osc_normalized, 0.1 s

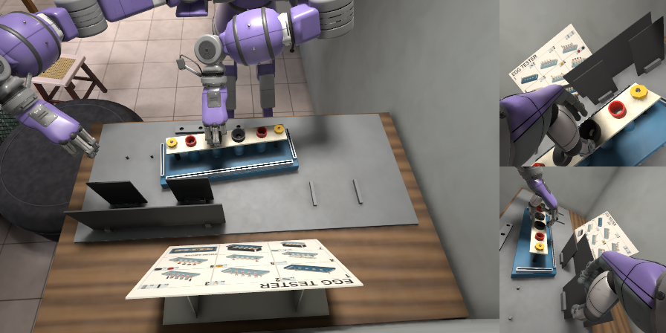R 569 -441 234, 0 0 -100, 54 84 0, 38, tips 15 20 124, 24 73 126, 6 74 125, -10 40 66. L 490 -131 158, 0 1 -100, -100 0 0, 44, tips 15 -18 124, 24 -77 126, 6 -77 125, -10 -40 66. Base. Camera 969 -69 797, -49 4 -87, 7 100 1

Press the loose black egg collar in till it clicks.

[0.000, 0.000, 0.000, 0.000, 0.000, 0.000, 0.20, 0.000, 0.000, 0.000, 0.000, 0.000, 0.000, 0.000, 0.000, 0.000, 0.000, 0.000, 0.000, 0.000, 0.000, -0.010, 0.000, 0.000, 0.000, 0.08, 0.000, 0.000, 0.000, 0.000, 0.000, 0.000, 0.000, 0.000, 0.000, 0.000, 0.000, 0.000, 0.000, 0.000, 0.000]
